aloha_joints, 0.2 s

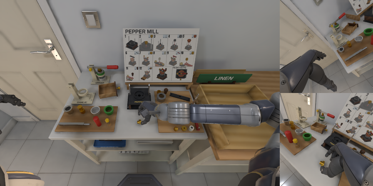R joints 42 80 -107 121 38 -51 89, 398 -5 66, -10 36 -93, 96 27 1, 22, tips 15 21 124, 15 73 125, 7 44 74, -10 40 66, -21 39 59. L joints -81 -59 137 108 74 -103 -12, 328 479 196, 0 0 -100, -100 0 0, 96, tips 15 12 123, 21 -106 124, 4 -106 125, -13 -107 122, -28 -104 102. Torso joints 560. Base. Head 0 49. Camera 111 1 579, 66 0 -75, 0 -100 0
[-1.409, -1.025, 2.389, 1.888, 1.286, -1.800, -0.202, 1.00, 0.015, 0.012, 0.123, 0.021, -0.106, 0.124, 0.004, -0.106, 0.125, -0.013, -0.107, 0.122, -0.028, -0.104, 0.102, 0.728, 1.400, -1.873, 2.109, 0.667, -0.885, 1.550, 0.23, 0.015, 0.021, 0.124, 0.015, 0.073, 0.125, 0.007, 0.044, 0.074, -0.010, 0.040, 0.066, -0.021, 0.039, 0.059, 0.560, 0.000, 0.000, 0.000, 0.002, 0.850]

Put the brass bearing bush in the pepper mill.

[-1.409, -1.025, 2.389, 1.888, 1.285, -1.800, -0.202, 1.00, 0.015, 0.012, 0.123, 0.021, -0.106, 0.124, 0.004, -0.106, 0.125, -0.013, -0.107, 0.122, -0.028, -0.104, 0.102, 0.857, 1.347, -1.909, 2.092, 0.700, -0.693, 1.488, 0.23, 0.016, 0.021, 0.124, 0.015, 0.073, 0.125, 0.007, 0.043, 0.074, -0.010, 0.041, 0.066, -0.021, 0.039, 0.059, 0.560, 0.000, 0.000, 0.000, 0.005, 0.849]
